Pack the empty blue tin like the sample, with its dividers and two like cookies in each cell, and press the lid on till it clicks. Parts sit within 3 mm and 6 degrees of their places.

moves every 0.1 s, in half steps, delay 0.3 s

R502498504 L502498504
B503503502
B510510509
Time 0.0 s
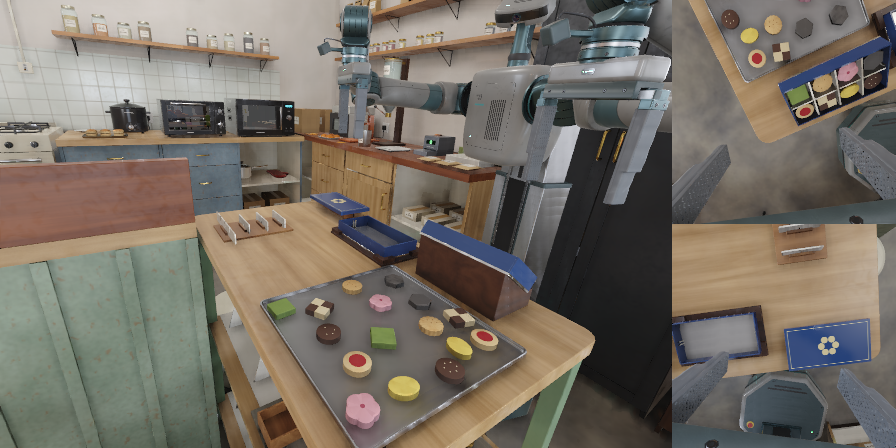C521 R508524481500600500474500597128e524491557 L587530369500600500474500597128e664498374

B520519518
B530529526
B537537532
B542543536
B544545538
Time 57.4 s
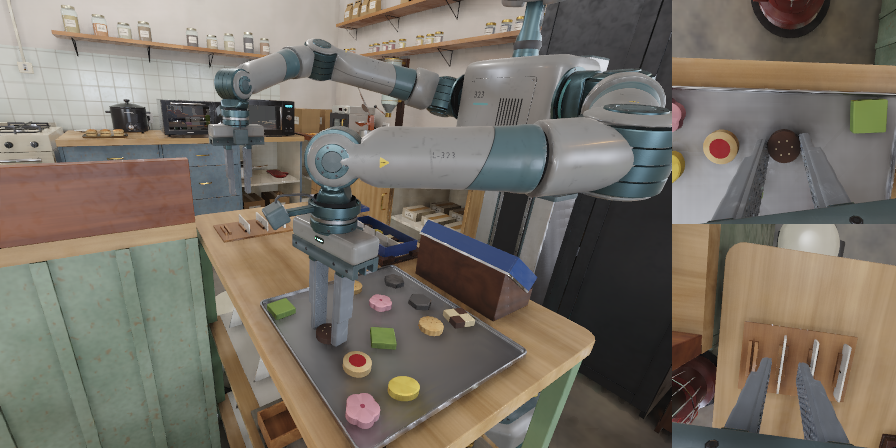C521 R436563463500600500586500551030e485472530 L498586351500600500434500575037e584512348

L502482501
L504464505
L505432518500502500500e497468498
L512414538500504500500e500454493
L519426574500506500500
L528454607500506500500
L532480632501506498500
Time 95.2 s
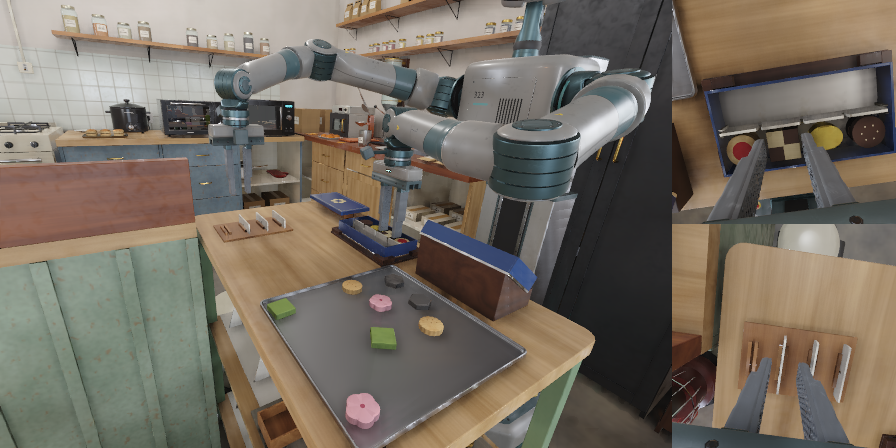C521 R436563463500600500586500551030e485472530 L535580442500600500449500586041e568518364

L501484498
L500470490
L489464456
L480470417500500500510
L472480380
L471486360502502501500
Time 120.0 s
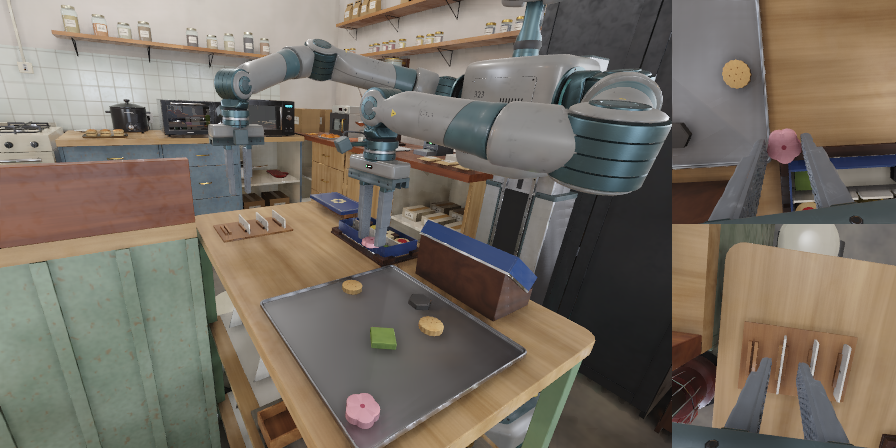C521 R436563463500600500586500551030e485472530 L520572412500600500442500581040e580511351

L498508625500510500500e432514584
L499512599e449512567
L501514569502504501500
L501510537502502501500
hold
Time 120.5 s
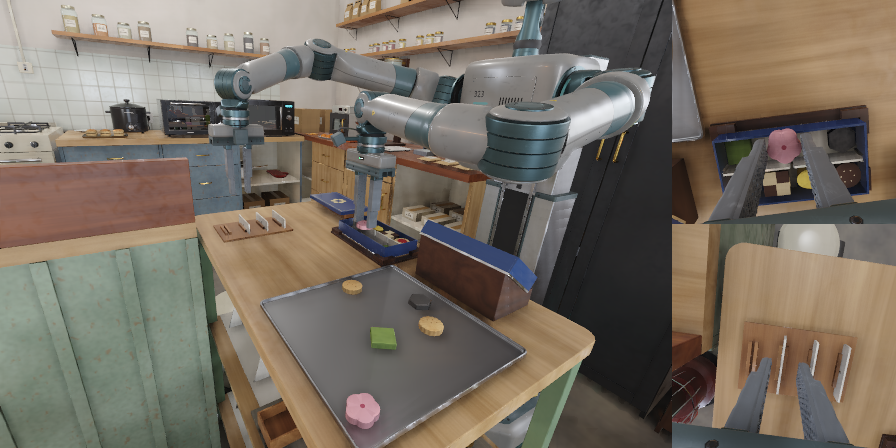C521 R435563463500600500586500551030e485472530 L519573437500600499447501585040e564512367

hold
hold
hold
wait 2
L504498498
hold
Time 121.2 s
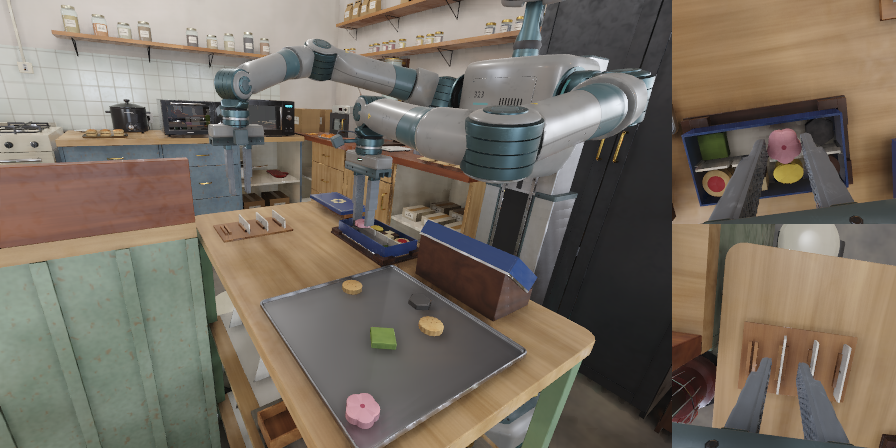C521 R435563463500600500586500551030e485472530 L518575446500600500448500586040e560514373

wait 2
L501518498
L501536498
L501546498
L501542498
L503528500
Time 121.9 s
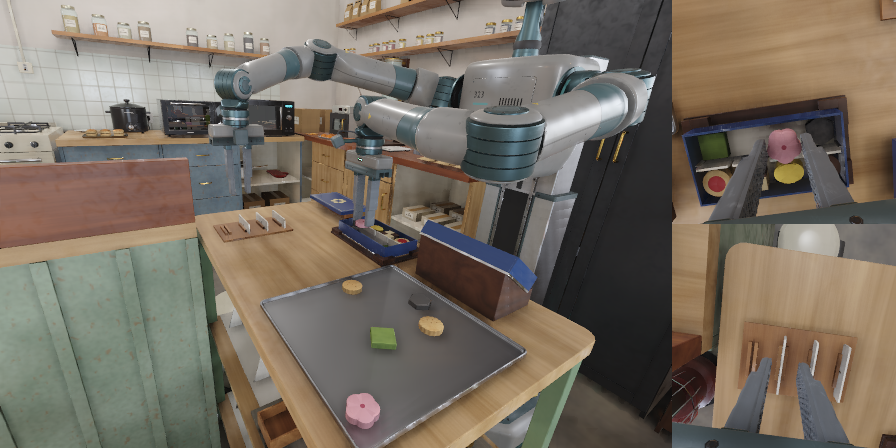C521 R435563463500600500586500551030e485472530 L518575446500600500448500586040e560514373

L503514500500500500504
hold
L503500500500500500497
hold
hold
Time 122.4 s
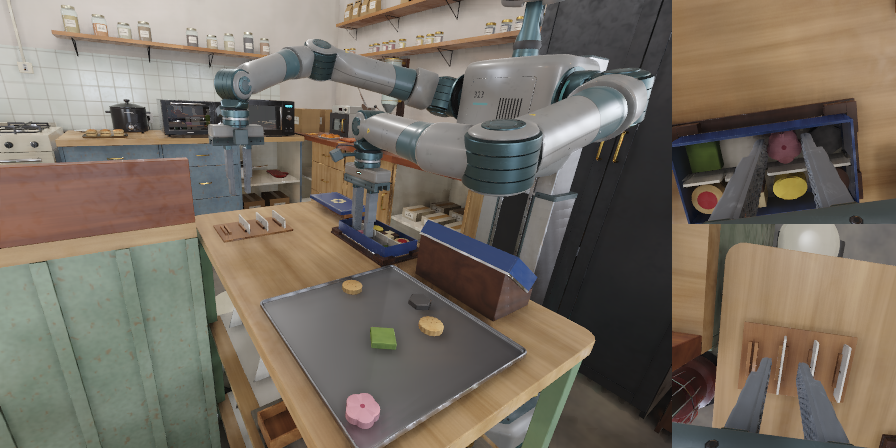C521 R435563463500600500586500551030e485472530 L518583446500600500448500586044e561519373

hold
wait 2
L503484500
L501466498
L503434492502494501500
L508412479500486500500
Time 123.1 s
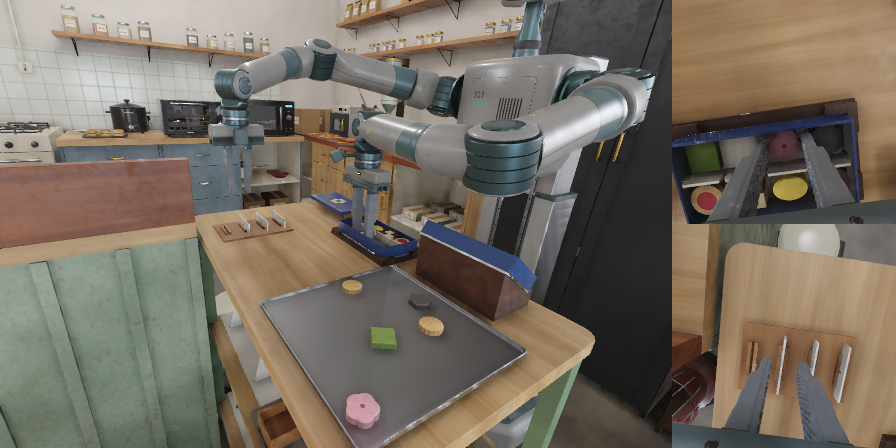C521 R435563463500600500586500551030e485472530 L518583446500600500448500586041e561519373

L517416444500474500500
L525436408500464500510
L533462379500458500500
L536480364500456500500
L539492361500456500500e593490409
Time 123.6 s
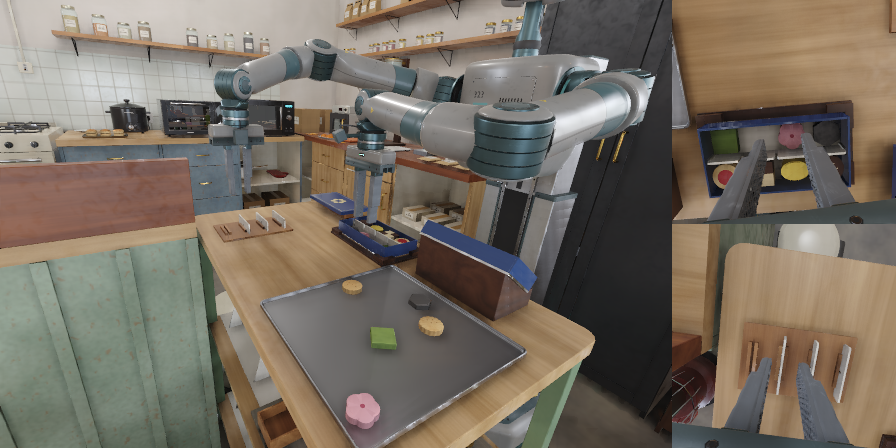C521 R435563463500600500586500551030e485472530 L519570441500600500441500581043e562512370

L539496361500456500500
L537498363500456500500
L537498360500454500500
L537498360498454499500
L537498360498454499500
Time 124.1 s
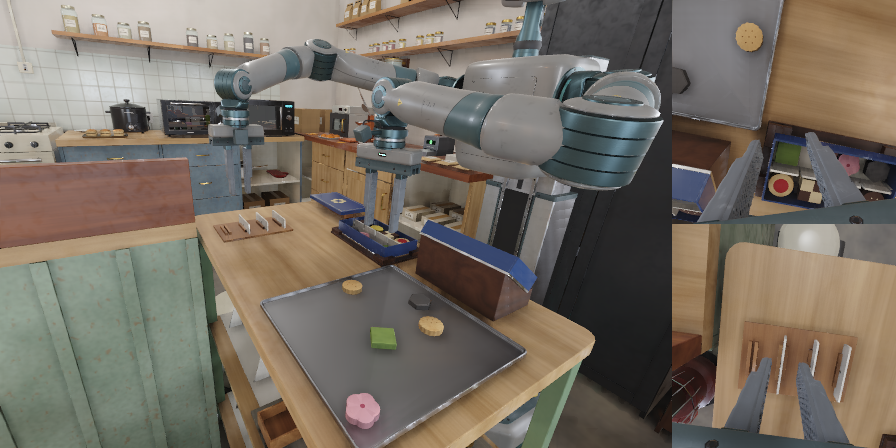C521 R436563463500600500586500551030e485472530 L526567415500600500420500560051e578510352

L539498361498456499500
L537500363500456500500
L537502363500454500500
L536508364500454500500e586494467
L532524374497456500500e580498473
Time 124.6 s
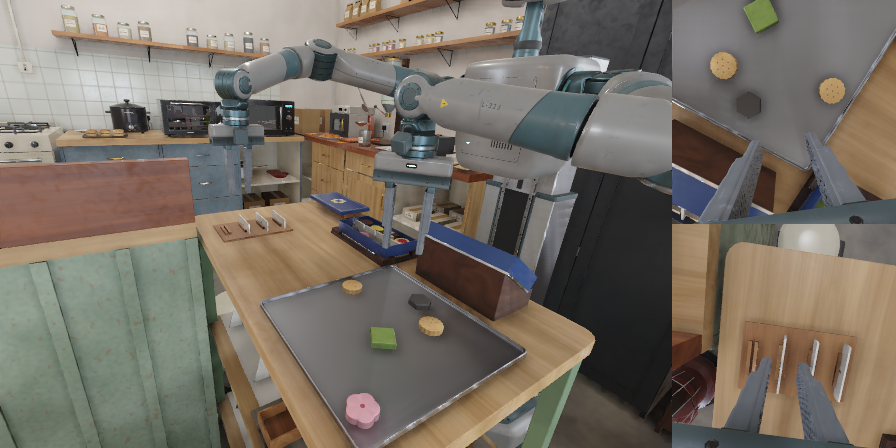C521 R436563463500600500586500551030e485472530 L533567387500600500405500532051e599509338

L530542391497460500500
L521550424497468500500
L513546458500476500500
L505530482
hold
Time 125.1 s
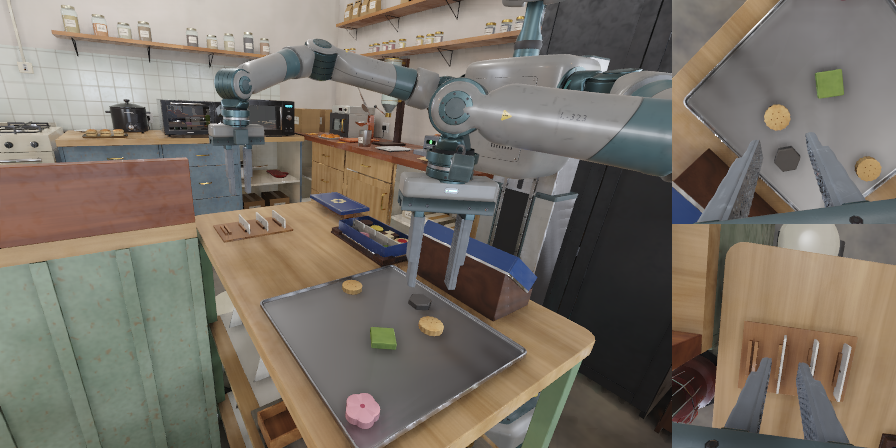C521 R436563463500600500586500551030e485472530 L539571362500600500400500503051e617509331

hold
L503500502
hold
hold
hold
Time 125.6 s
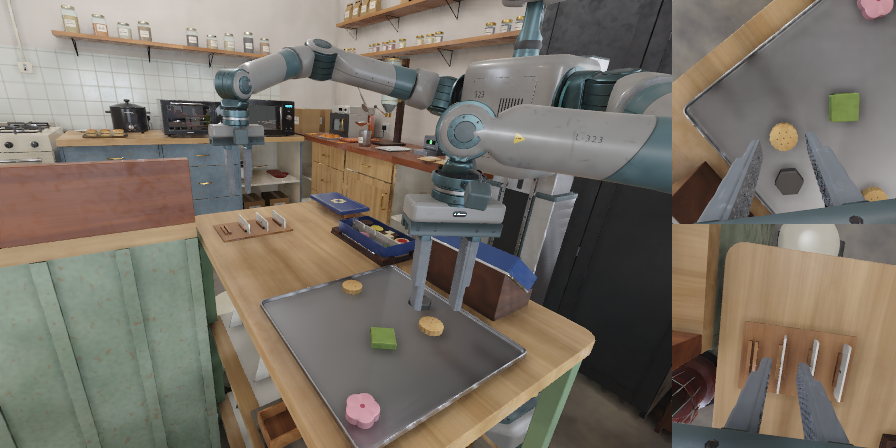C521 R436563463500600500586500551030e485472530 L540576358500600500400500495051e621511331

L500498503
L499498504
hold
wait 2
L500518503
L500538503
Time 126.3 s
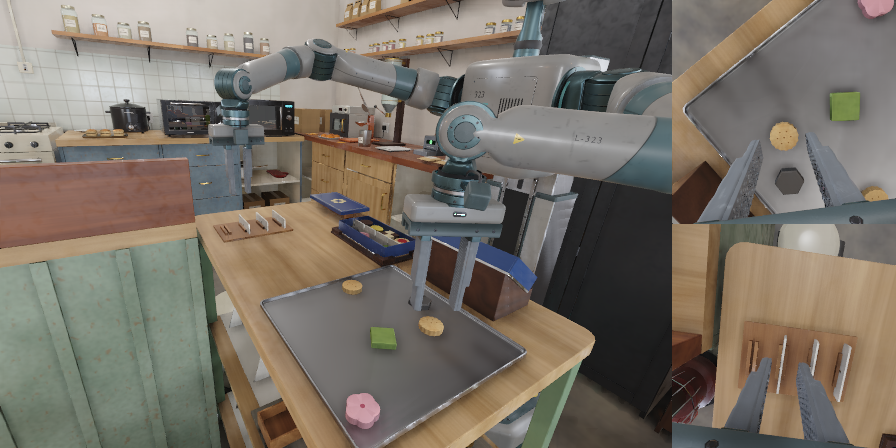C521 R436563463500600500586500551030e485472530 L540577358500600500400500495051e621511331

L502550504
L500546503
L502530501
L502514501
hold
